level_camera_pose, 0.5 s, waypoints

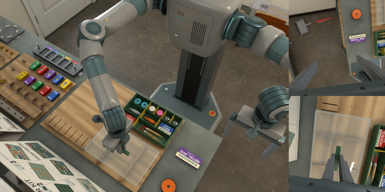R -112 979 416, 0 100 1, 56 0 83, 13. L 333 795 354, 0 100 0, -82 0 57, 128. Base. Camera 1053, -1 82 57, 100 1 0
R472745354500600501556500583013 L583699339500600500418500557128 B500500500

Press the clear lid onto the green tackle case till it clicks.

R497739389500600501556500583000
